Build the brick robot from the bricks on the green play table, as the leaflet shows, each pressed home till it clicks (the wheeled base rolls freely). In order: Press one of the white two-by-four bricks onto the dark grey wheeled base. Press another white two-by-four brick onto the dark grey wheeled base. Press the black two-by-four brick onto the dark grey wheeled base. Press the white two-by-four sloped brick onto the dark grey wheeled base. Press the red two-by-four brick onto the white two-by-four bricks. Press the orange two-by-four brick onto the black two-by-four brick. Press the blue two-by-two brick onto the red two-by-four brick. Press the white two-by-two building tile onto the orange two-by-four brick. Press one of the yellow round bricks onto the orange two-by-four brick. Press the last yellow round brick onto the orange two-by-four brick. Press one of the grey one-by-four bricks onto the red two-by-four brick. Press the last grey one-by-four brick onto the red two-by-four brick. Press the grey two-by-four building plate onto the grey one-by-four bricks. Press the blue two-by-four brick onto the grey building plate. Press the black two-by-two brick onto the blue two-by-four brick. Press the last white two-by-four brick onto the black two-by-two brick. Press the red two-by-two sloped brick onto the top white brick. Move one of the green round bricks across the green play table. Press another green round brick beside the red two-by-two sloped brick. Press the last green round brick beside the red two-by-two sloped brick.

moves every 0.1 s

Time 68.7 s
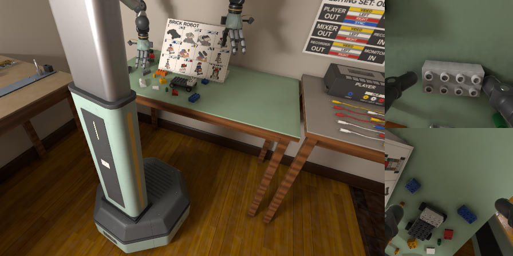C539 R552581505500600500531500405100t500441645i523603629m500558647r477603629e588468454 L439635572500600497513503599067t500545645i523402633m500460647r477397629e385516553

Lt500495500m500505500
Lt500493500m500504500
Lt500491499i500497497m500514497r500502502
L500498499t500482497i500499499m500530491r500506505
L500492499t500474494i500503502m500542484
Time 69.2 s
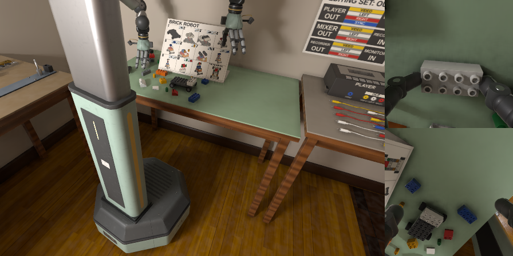C539 R552581505500600500531500405100t500441645i523603629m500558647r477603629e588468454 L439635572500600497513503599059t500541645i523403634m500465647r477398629e385516553

L502483497500501500500i500504503m500540485r500506505
L512474487500502500500t500471493i500504503m500541484r500506505
L525468476500502500500i500502502m500541484r500506505
L535471467500503501500i500501501r500507505
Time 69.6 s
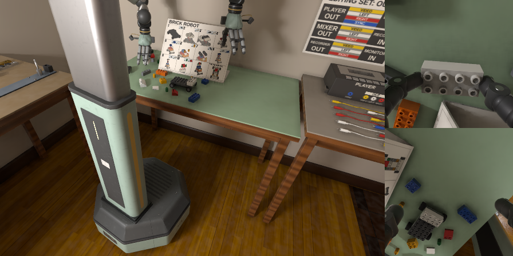C539 R552581505500600500531500405100t500441645i523603629m500558647r477603629e588468454 L444625567500600497515503599057t500541645i523410640m500466646r477406636e383513554

L540478463500504501500
L542483461500505500500
L542486460500505500500r500504502
L542489459500504500500r500505503
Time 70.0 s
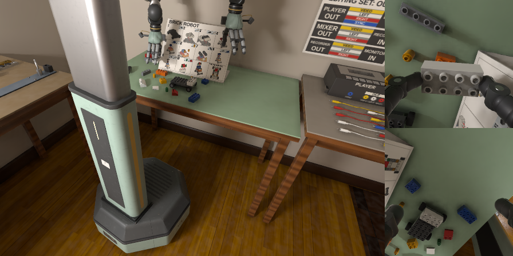C539 R553581505500600500531500405100t500441645i523603629m500558647r477603629e588468454 L460618553500600497521503598057t500541645i523411640m500466646r477411640e395516555

L542491460499504500500e546504502
L543492459499505500500r500505503e554495504
L543493459500505500500e558492502
L542496459500505501500e559493497
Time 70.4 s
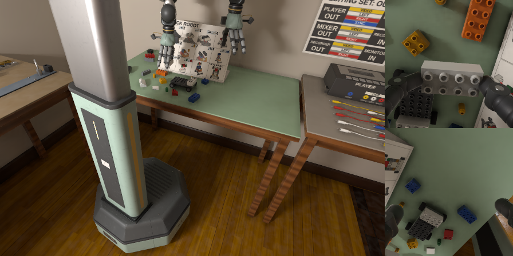C539 R552581505500600500531500405100t500441645i523603629m500558647r477603629e588468454 L481614533499600497529503596057t500541645i523411640m500466646r477417643e417515556

L542499460500505500500e557497490
L542502461500504500500e553504482
L539506462500504500500e547509477
L530512469500503500500e537510477
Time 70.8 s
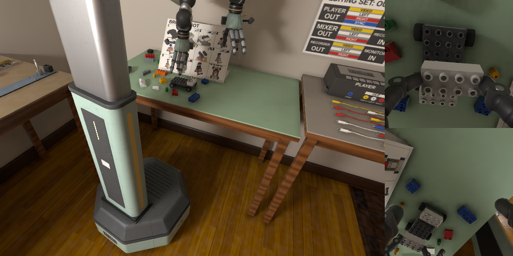C539 R553581504500600500531500405100t500441645i523603629m500558647r477603629e588468454 L500615516498600497535503594057t500541645i523411640m500466646r477418644e441517549

L519516480500502500500
L509511490
L502503497
L499499500
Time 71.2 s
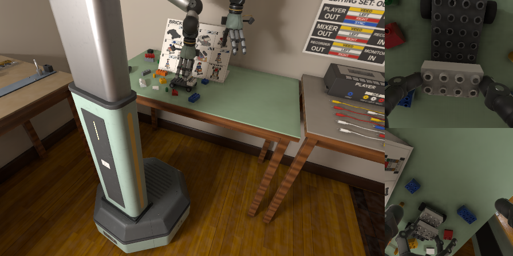C539 R553581504500600500531500405100t500441645i523603629m500558647r477603629e588467454 L505620510498600497537503593057t500541645i523411640m500466646r477418644e447519544

hold
hold
hold
L498499500
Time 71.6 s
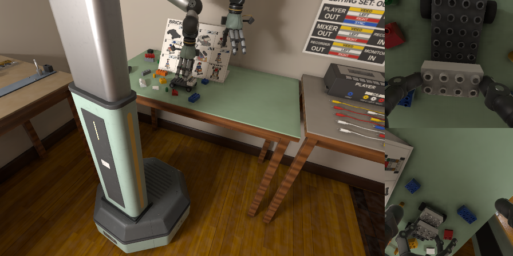C539 R553581504500600500531500405100t500441645i523603629m500558647r477603629e588468454 L505620510498600497537503593057t500541645i523411640m500466646r477418644e447519544

L497500501
hold
hold
hold
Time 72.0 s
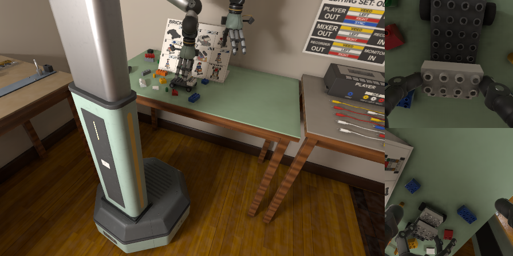C539 R553581504500600500531500405100t500441645i523603629m500558647r477603629e588468454 L505620511498600497537503593057t500541645i523411640m500466646r477418644e447519544

L497500501500500499500
L494502503
L495507502501500499500
L498511501
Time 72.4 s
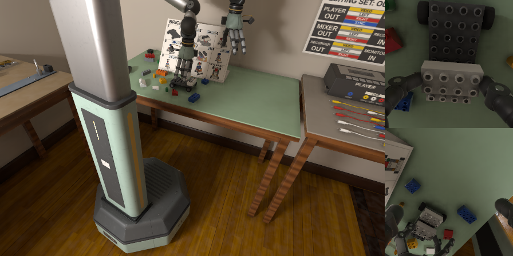C539 R553581504500600500531500405100t500441645i523603629m500558647r477603629e588467454 L504621511499600497537503593057t500541645i523411640m500466646r477418644e445520544

L499511500
L499510499
L499506499
L500502499
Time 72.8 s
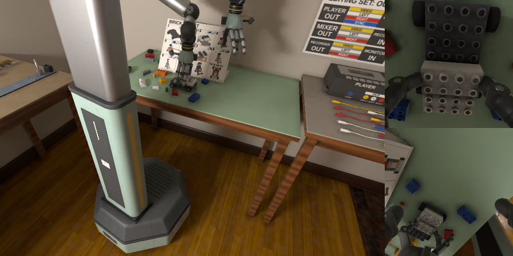C539 R553581504500600500531500405100t500441645i523603629m500558647r477603629e588468454 L504626511499600498537502593057t500541645i523411640m500466646r477418644e445522543

L500502500
L499503500
L498505500
L497508500
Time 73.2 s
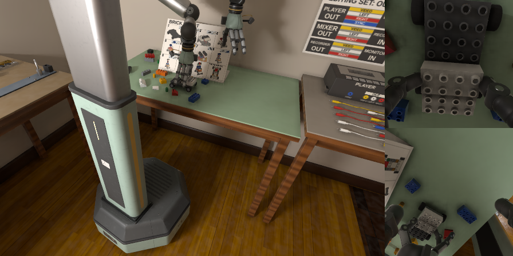C539 R553581504500600500531500405100t500441645i523603629m500558647r477603629e588467454 L504627511500600498537502593057t500540645i523411640m500466646r477418644e445522542

L496511500
L495513500
L496511500
L497507499
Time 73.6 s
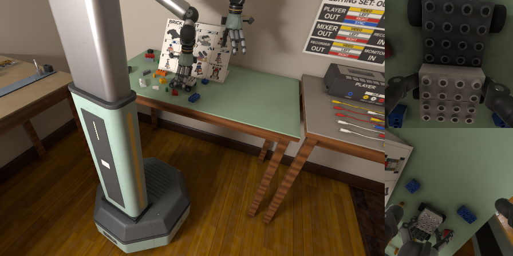C539 R553581504500600500531500405100t500441645i523603629m500558647r477603629e588468454 L504630512500600498537502593056t500540645i523411640m500466646r477418644e445523542

hold
hold
L498501499t500479496m500532490
L498500499t500493499m500512498
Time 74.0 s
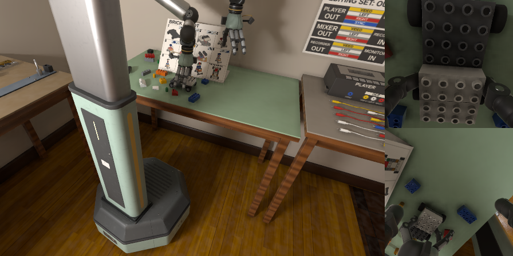C539 R553581504500600500531500405100t500441645i523603629m500558647r477603629e588468454 L504630511500600498537502593057t500541645i523411640m500466646r477418644e445523542

Lt500500501m500500501
Lt500501500m500499500
hold
L499498499m500500499
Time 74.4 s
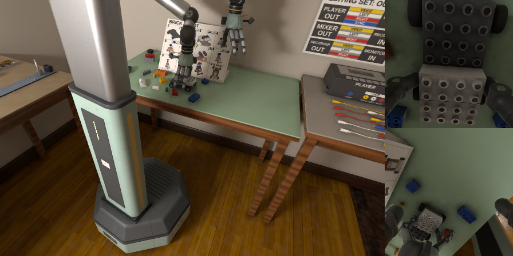C539 R553581504500600500531500405100t500441645i523603629m500558647r477603629e588468454 L504630511499600498537502593061t500543645i523411640m500464646r477418644e445524542

L499489499t500502500m500498500
L496481501500499500500t500506500i500495497m500491500r500493496
L478480509500497500500t500510500i500494496m500486500r500489493
L459483517500495500500t500511500m500486500r500485490
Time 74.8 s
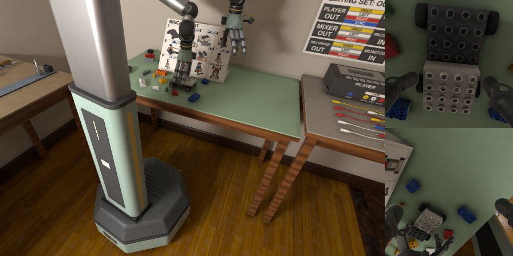C539 R553581504500600500531500405100t500441645i523603629m500558647r477603629e588467454 L500624513499600498535502594072t500547645i523408638m500457646r477413641e441521546

L449488522500494500500t500511500i500494495m500489500r500487490
L445493522500493500500t500506500r500490492
L446497522500493500500i500496496r500493494
L447499522500493500500t500501500i500495496e447489513
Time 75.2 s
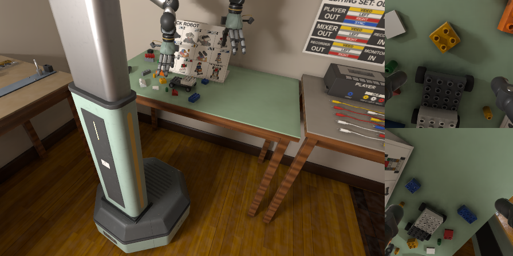C539 R552581505500600500531500405100t500441645i523603629m500558647r477603629e588467454 L480620522500600498527502596091t500556645i523406637m500447646r477401632e418518555

L447500522500494500500t500499500i500495496e447487509
L446501522500494500500t500499500i500495496e446487504
L446502522500493500500t500500499
L446503522500493500500t500501500i500496497
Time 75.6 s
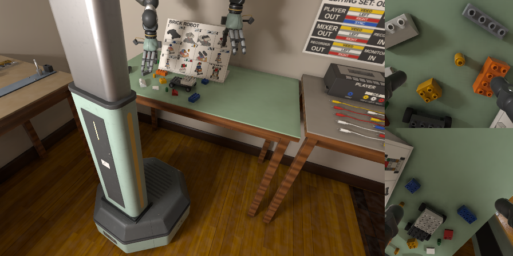C539 R553581504500600500531500405100t500441645i523603629m500558647r477603629e588468454 L454621533500600498515501599091t500555645i523403634m500446646r477398629e393512557

L446504522501493500500t500501500i500496497
L447505522501494500500i500496497
L447507522500494500500i500496497
L449510520500493500500e465485488
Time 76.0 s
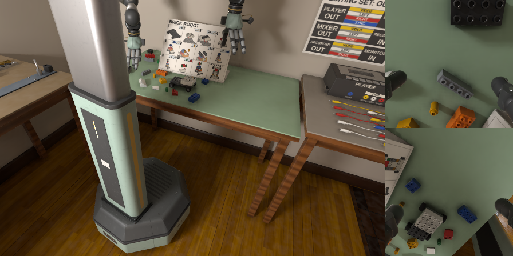C539 R552581505500600500531500405100t500441645i523603629m500558647r477603629e588468454 L430623543500600499505501600092t500556645i523399631m500446646r477398629e371505552

L458514517501494500500
L470515513501496500500
L484510506i500498498
hold
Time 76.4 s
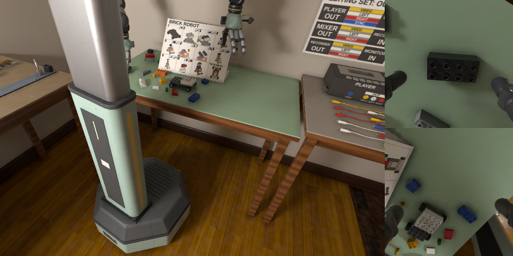C539 R552581505500600500530500405100t500441645i523603629m500558647r477603629e588468454 L417629549500600499499501600092t500556645i523399631m500446646r477398629e363503549

L500499499
hold
hold
hold
L501499499
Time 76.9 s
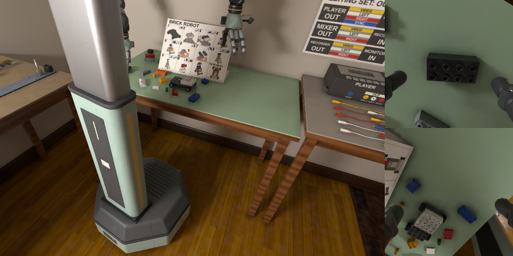C539 R552581505500600500531500405100t500441645i523603629m500558647r477603629e588468454 L416629549500600500499500600092t500556645i523399631m500446646r477398629e363503549

hold
L501499499
hold
hold
L500507499t500496500i500498498m500504500
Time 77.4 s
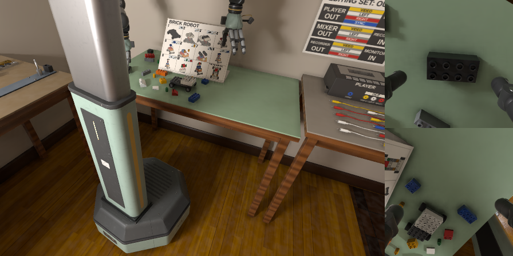C539 R552581505500600500531500405100t500441645i523603629m500558647r477603629e588468454 L417629549500600500499500600092t500556645i523399631m500446646r477398629e363503549

L499515500t500493500m500508500
L499516500500501500500t500489500m500511500
L499513500t500490500m500512500
L500507499t500492500m500512500
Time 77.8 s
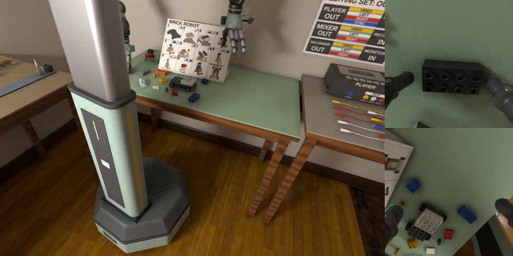C539 R552581505500600500531500405100t500441645i523603629m500558647r477603629e588468454 L416636550500600499500501600074t500548645i523400631m500456646r477398629e366507549

Lt500494500m500511500
Lt500494500m500505500
Lt500493500m500505500
Lt500497500i500498498m500507499
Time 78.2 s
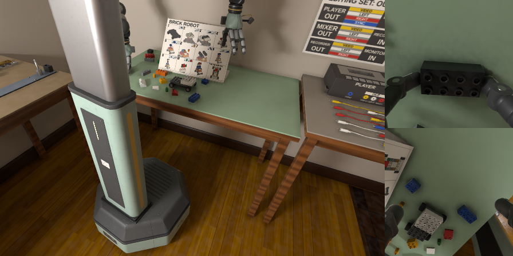C539 R552581505500600500531500405100t500441645i523603629m500558647r477603629e588468454 L417636549500600499500501600061t500543645i523400631m500464647r477398629e366507549

Lt500487498i500501500m500524494r500504504
L499498499t500477495i500504503m500538487r500506505
L500492499t500473494i500506505m500540485r500506505
L503484498t500471493i500505504m500541484r500506505
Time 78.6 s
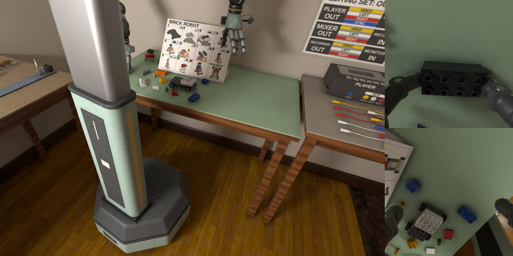C539 R552581505500600500531500405100t500441645i523603629m500558647r477603629e588468454 L416635549500600499500501600057t500542645i523406636m500467646r477403634e366506549

L518474491500502500500t500471493i500504502r500506505
L535468483500505500500i500503502r500507505
L548472478500507500500
L556480475500508500500i500506503e543510517
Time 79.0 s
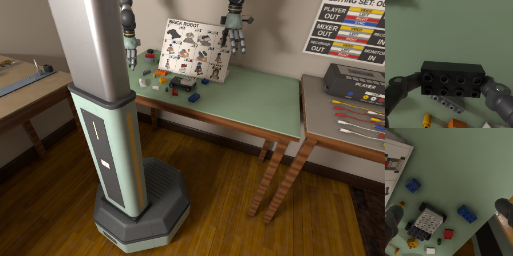C539 R552581505500600500530500405100t500441645i523603629m500558647r477603629e588468454 L430623543501600500506500600057t500541645i523410639m500467646r477410639e370505552

L558486474500508501500i500505503r500504503e554513517
L557489474500508501500r500505503e558515513
L558491473500508500500i500505502r500504502e561515509
L557493473500508500500i500504502r500501500e563514504
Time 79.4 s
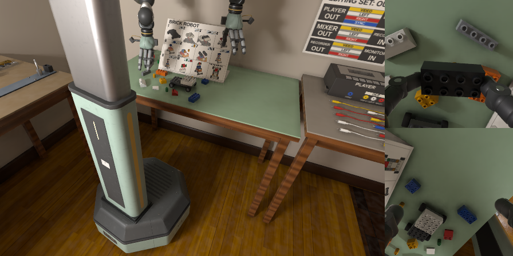C539 R553581505500600500531500405100t500441645i523603629m500558647r477603629e588468454 L455619532500600500519500598057t500541645i523415642m500467646r477415642e394511558

L558495474500508500500r500501500e565513499
L558497474500508500500i500504502r500503502e565511494
L558499473500508500500
L555501474500508500500i500503501r500504502
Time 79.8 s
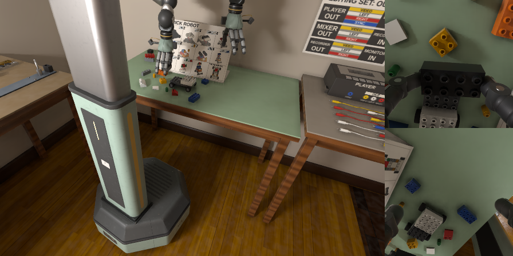C539 R552581504500600500531500405100t500441645i523603629m500558647r477603629e588468454 L478617523500600500529500596057t500541645i523420644m500467646r477416643e422516555

L546506478500506500500r500501500
L533510484500505500500
L517507492i500501500r500501500
Lr500503501
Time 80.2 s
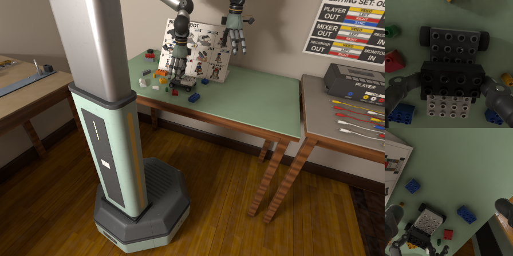C539 R553581504500600500531500405100t500441645i523603629m500558647r477603629e588468454 L496621514499600499538501593057t500541645i523422645m500467646r477418643e438519548

hold
L498499500
hold
hold
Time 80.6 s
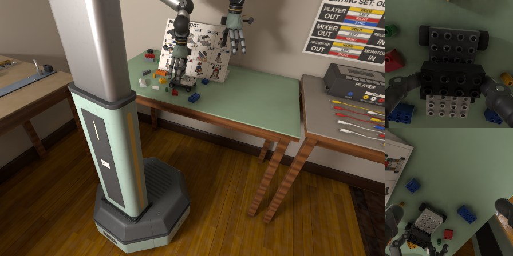C539 R552581504500600500531500405100t500441645i523603629m500558647r477603629e588468454 L496621514500600499538501593057t500541645i523423645m500467646r477421645e438519548

hold
L498499500
hold
hold
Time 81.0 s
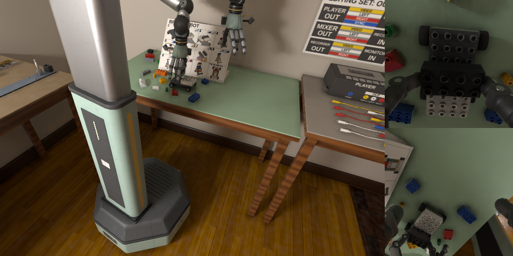C539 R553581504500600500531500405100t500441645i523603629m500558647r477603629e588468454 L496621514500600499538501593057t500541645i523423645m500467646r477421645e438519548

hold
L499507500
L499514500500501500500
L499515499
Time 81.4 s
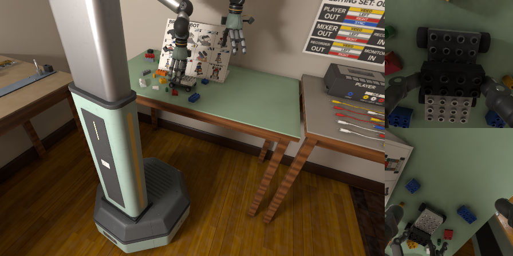C539 R553581504500600500531500405100t500441645i523603629m500558647r477603629e588468454 L496624514499600499538501592057t500541645i523423645m500467646r477421645e438521547

L500511499
L499506500
L500502499
L499502499
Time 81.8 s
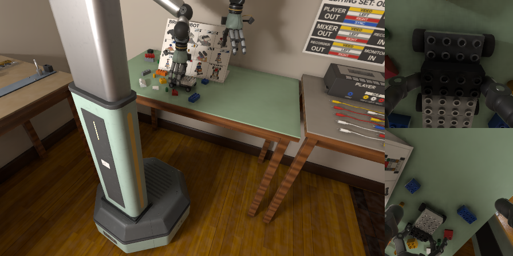C539 R553581504500600500531500405100t500441645i523603629m500558647r477603629e588468454 L496627514499600499538501592057t500541645i523423645m500467646r477421645e438522546

L499503499
L498505500
L497508500
L496511500
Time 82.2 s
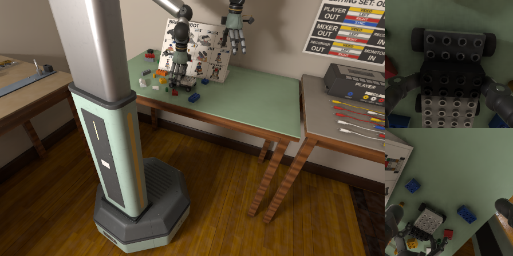C539 R553581504500600500531500405100t500441645i523603629m500558647r477603629e588468454 L497628514500600500538500592057t500541644i523423645m500466646r477421645e438523546

L495513500
L496512500
hold
hold
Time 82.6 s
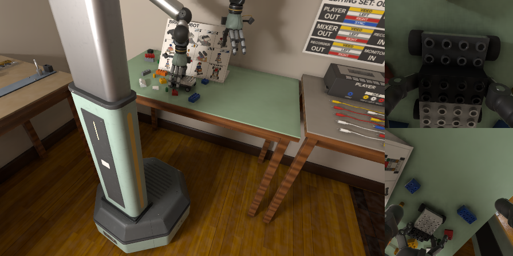C539 R553581504500600500531500405100t500441645i523603629m500558647r477603629e588468454 L496631514500600499538501592056t500541644i523423645m500467646r477421645e438524545

hold
hold
L497501499t500478496m500532490r500501500
L498500499t500493499m500511498
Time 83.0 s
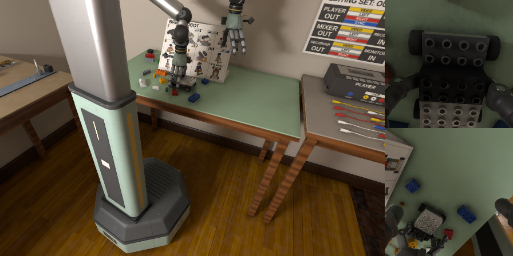C539 R553581504500600500531500405100t500441645i523603629m500558647r477603629e588468454 L496631514500600499538501592057t500541645i523423645m500467646r477421645e438524545

Lt500500499m500500501r500499500
Lt500501500m500499500r500499500
hold
L498498499m500500499
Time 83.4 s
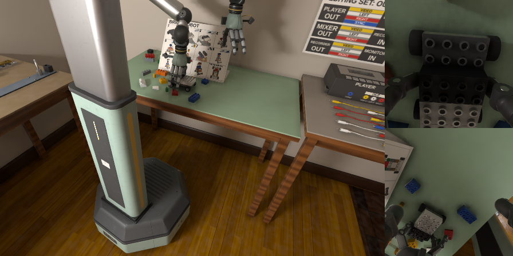C539 R553581504500600500531500405100t500441645i523603629m500558647r477603629e588468454 L496631514499600499538501592061t500543644i523423645m500465646r477421644e438524545

L499490500t500502500i500498499m500497500r500499499
L496481502500501500500t500506500i500490495m500491500r500491495
L477480508500504500500t500510500i500486493m500485500r500486492
L456484516500508500500t500512500i500482490m500485500r500486492
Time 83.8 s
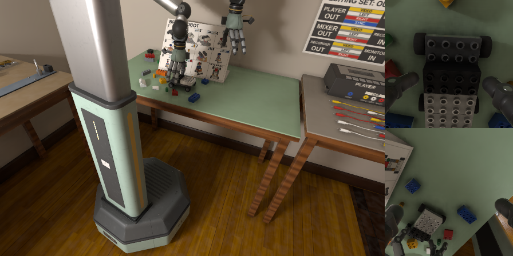C539 R553581504500600500531500405100t500441645i523603629m500558647r477603629e588468454 L492625515499600499541501591073t500548645i523415642m500457646r477414641e434521549

L447489523500510499500t500510500i500484490m500488500r500488492e453482523
L446494528500511500500t500506500i500489491m500494500r500490492
L449496532500512500500t500501500i500494495r500491493
L452497536500513500500t500499500i500496496
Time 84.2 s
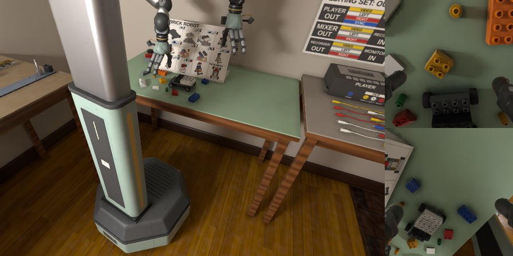C539 R552581505500600500531500405100t500441645i523603629m500558647r477603629e588468454 L469622528500600500556500583093t500557645i523402633m500446646r477401632e412513558

L456498539500513500500i500497498
L458499542500513501500i500496497
L462499546500513500500
L466500548500513500500i500498498e472480502
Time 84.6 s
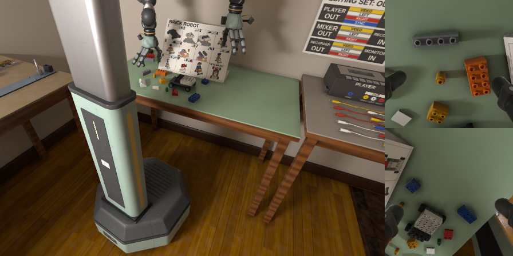C539 R552581504500600500530500405100t500441645i523603629m500558647r477603629e588468454 L451621547500600499571501570092t500556645i523398630m500446646r477397629e393504560

L470501551500513500500
L474501554500513500500i500498498
L480502554500513500500
L483502556501513500500
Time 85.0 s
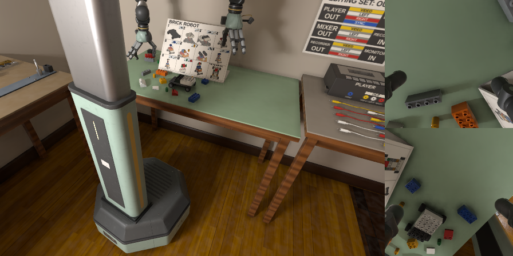C539 R552581505500600500530500405100t500441645i523603629m500558647r477603629e588468454 L440622571499600499584501555092t500556645i523399631m500446646r477397629e387499561

L488503556501513500500
L493504557501512500500
L498506557501512500500
L501508555500511500500
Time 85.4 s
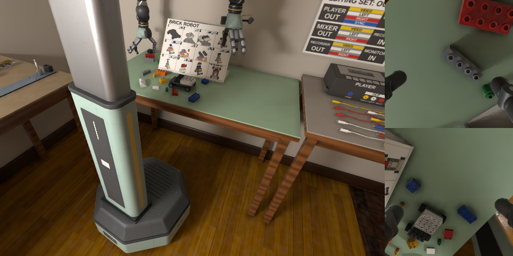C539 R552581505500600500531500405100t500441645i523603629m500558647r477603629e588468454 L436625596500600499593500538092t500556645i523399631m500446646r477397629e395500562

L503511547500508501500
L504511535501506501500
L504506518
L501500505502501500500
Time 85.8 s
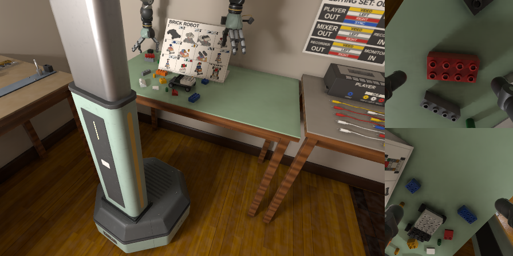C539 R552581505500600500531500405100t500441645i523603629m500558647r477603629e588468454 L438629612499600498596501529092t500556645i523399631m500446646r477397629e414508560

hold
hold
hold
hold
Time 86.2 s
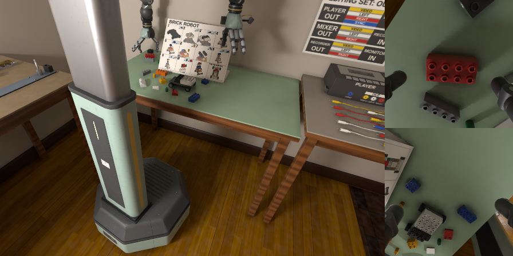C539 R552581504500600500531500405100t500441645i523603629m500558647r477603629e588468454 L438629612499600500596501528092t500556645i523399631m500446646r477397629e413507560

hold
L500499498
hold
hold
hold
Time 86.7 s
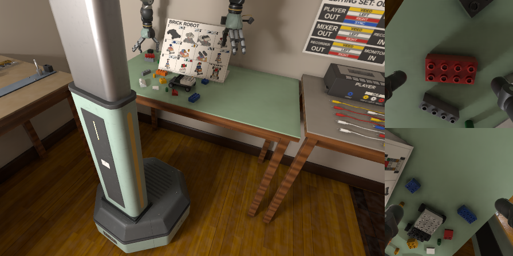C539 R552581505500600500531500405100t500441645i523603629m500558647r477603629e588468454 L439629612499600500596501528092t500556645i523399631m500446646r477397629e413507560

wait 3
R500500499 L500498498
R500503499e500505501 Le502500501
R499507499e500509501 L499498498e499500503
R499510499e500512501 L499498498e496502503
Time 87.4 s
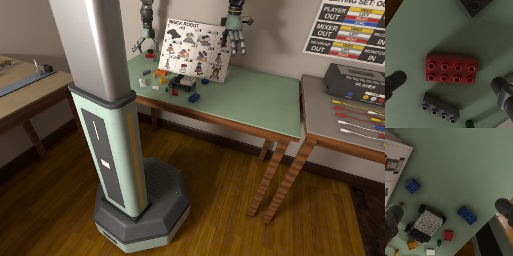C539 R552583505500600500531500405100t500441645i523603629m500558647r477603629e588469454 L439630612499600500596501528092t500556645i523399631m500446646r477397629e412507561

R500512499e500514501 Le494504504
R500515498e500516501 Le493505504
R500517498e500519501 Le493505504
R500518499e500520501 Le494505504
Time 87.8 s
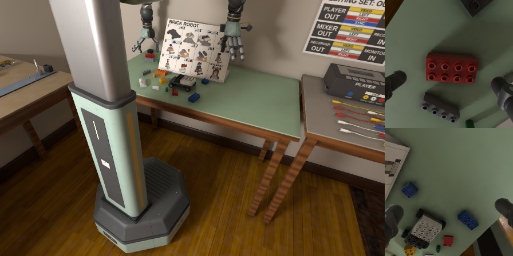C539 R552590505500600500531500405100t500441645i523603629m500558647r477603629e588476454 L438629612499600500596501529092t500556645i523399631m500446646r477397629e407508563

R500519499e499521501 Le494507503
R500519499e499520501 Le494507503
R499518499e499519501 Le495507502
R499516499e499517501 Le497507502
